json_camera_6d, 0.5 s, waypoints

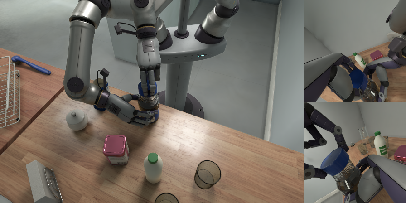R -18 17 705, 72 -6 69, 52 70 -48, 68, tips 16 6 137, 26 92 138, 5 89 138, -15 85 134. L -17 -53 632, 5 77 64, -14 -63 76, 55, tips 16 -17 137, 26 -88 138, 5 -88 138, -11 -28 71. Camera 654, -2 -61 -79
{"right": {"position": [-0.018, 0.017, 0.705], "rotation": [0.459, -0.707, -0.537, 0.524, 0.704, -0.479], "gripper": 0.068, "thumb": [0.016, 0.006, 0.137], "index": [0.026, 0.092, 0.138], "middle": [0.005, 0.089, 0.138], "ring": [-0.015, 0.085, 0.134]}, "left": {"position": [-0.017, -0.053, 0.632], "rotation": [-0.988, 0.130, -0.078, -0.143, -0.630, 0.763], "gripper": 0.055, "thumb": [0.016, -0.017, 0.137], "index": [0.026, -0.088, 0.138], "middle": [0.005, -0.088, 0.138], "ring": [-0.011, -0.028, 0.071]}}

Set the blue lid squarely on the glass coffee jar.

{"right": {"position": [-0.018, 0.017, 0.705], "rotation": [0.459, -0.707, -0.538, 0.524, 0.705, -0.478], "gripper": 0.053, "thumb": [0.020, 0.049, 0.129], "index": [0.024, 0.065, 0.134], "middle": [0.005, 0.072, 0.134], "ring": [-0.014, 0.080, 0.133]}, "left": {"position": [-0.015, -0.044, 0.635], "rotation": [-0.935, 0.286, -0.209, -0.352, -0.692, 0.630], "gripper": 0.040, "thumb": [0.020, -0.058, 0.125], "index": [0.024, -0.066, 0.134], "middle": [0.005, -0.066, 0.131], "ring": [-0.011, -0.028, 0.071]}}
